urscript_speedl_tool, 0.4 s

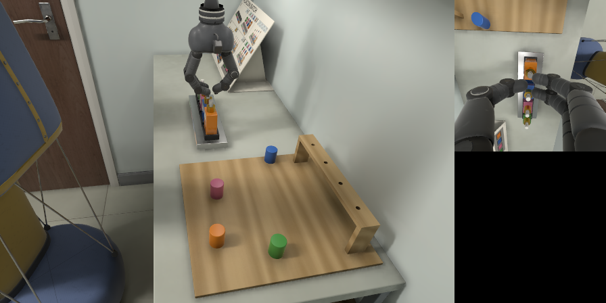R -26 367 731, 1 100 -1, -98 1 -18, 6, tips 0 -16 166, 15 12 166, -15 13 166. Base. Camera 531, 3 62 78, 100 -5 0

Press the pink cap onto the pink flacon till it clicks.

speedl(in_tool([0.000, 0.000, 0.000, 0.00, 0.00, 0.00]), a=5)
rq_move(0)
set_thumb([0.000, -0.135, 0.001])
set_index([0.000, 0.139, -0.001])
set_middle([0.000, 0.120, 0.000])
set_base([0.000, 0.000, 0.000])
